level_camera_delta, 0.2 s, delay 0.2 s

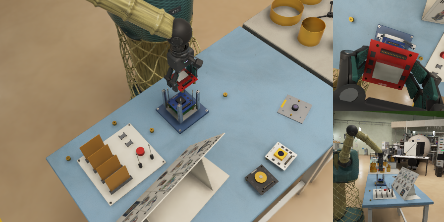R -21 970 812, 1 100 1, -77 1 -64, 83. Base. Camera 2056, -7 82 57, 100 8 0

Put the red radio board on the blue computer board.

R492524496500500501490 B500500500
